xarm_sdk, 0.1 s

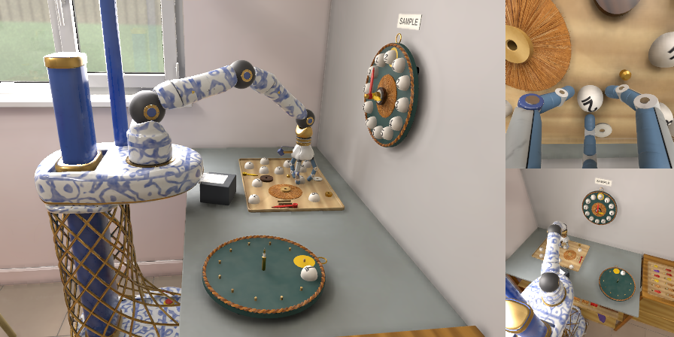R 627 199 23, 1 0 -100, 52 86 1, 54, tips 0 -35 147, 30 17 147, -30 17 147. Base. Camera 241 -1224 660, 12 92 -38, 99 -12 3
arm.set_servo_cartesian([626.7, 198.7, 22.8, 179.6, 0.3, 148.9])
arm.set_gripper_position(320)
arm.move_thumb(0.0, -34.6, 146.8)
arm.move_index(30.3, 17.3, 146.7)
arm.move_middle(-30.0, 17.5, 146.7)
base.move(0.0, 0.0, 0.0)

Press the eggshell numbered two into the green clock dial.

arm.set_servo_cartesian([626.7, 198.7, 23.0, 179.6, 0.3, 148.9])
arm.set_gripper_position(265)
arm.move_thumb(0.0, -29.6, 146.8)
arm.move_index(25.3, 14.3, 146.8)
arm.move_middle(-25.0, 14.5, 146.7)
base.move(-0.1, -0.1, 0.0)
